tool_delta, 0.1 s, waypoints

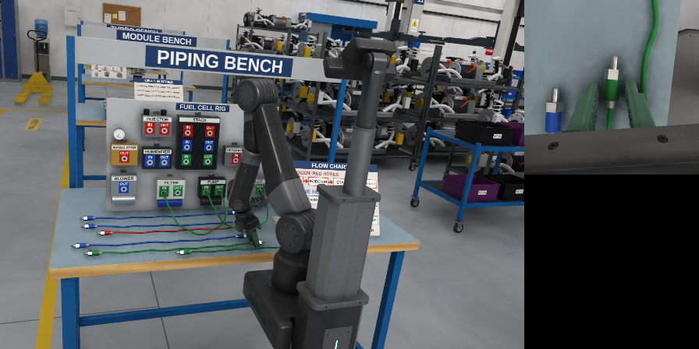R 48 738 1541, 34 92 20, 50 0 -87, 28. Base. Camera 753, 3 30 95, 99 -11 0

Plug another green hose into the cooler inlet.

R500499499500500499472 B500500500
